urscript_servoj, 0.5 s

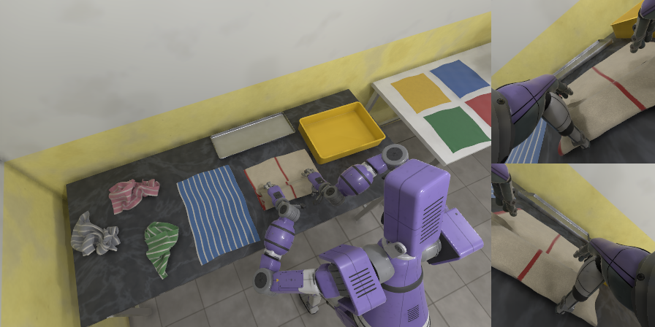R joints 117 15 -122 112 -152 80 -60, 509 9 53, 24 -1 -97, 97 -3 24, 96, tips 15 -12 123, 21 106 124, 3 106 126, -13 107 122. L joints 45 48 -35 122 13 -67 50, 517 200 52, 25 0 -97, -97 2 -25, 96, tips 15 9 124, 21 -103 125, 4 -103 125, -13 -104 122. Torso joints 430. Base. Camera 98 532 1308, 45 -19 -87, -38 -92 0
servoj([2.0418, 0.2614, -2.1244, 1.9515, -2.6607, 1.4033, -1.0509]) # right
rq_move(0) # right
set_thumb([0.015, -0.012, 0.123]) # right
set_index([0.021, 0.106, 0.124]) # right
set_middle([0.003, 0.106, 0.126]) # right
set_ring([-0.013, 0.107, 0.122]) # right
servoj([0.7799, 0.8355, -0.6087, 2.1300, 0.2335, -1.1724, 0.8724]) # left
rq_move(0) # left
set_thumb([0.015, 0.009, 0.124]) # left
set_index([0.021, -0.103, 0.125]) # left
set_middle([0.004, -0.103, 0.125]) # left
set_ring([-0.013, -0.104, 0.122]) # left
set_torso([0.430])
set_base([0.000, 0.000, 0.0000])

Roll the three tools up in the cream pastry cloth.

servoj([2.0170, 0.2538, -2.1382, 1.9304, -2.6848, 1.3957, -1.0402]) # right
set_index([0.021, 0.105, 0.124]) # right
set_middle([0.004, 0.106, 0.126]) # right
set_ring([-0.013, 0.107, 0.121]) # right
servoj([0.7650, 0.8214, -0.6163, 2.1035, 0.2113, -1.1559, 0.8777]) # left
set_thumb([0.015, 0.010, 0.124]) # left
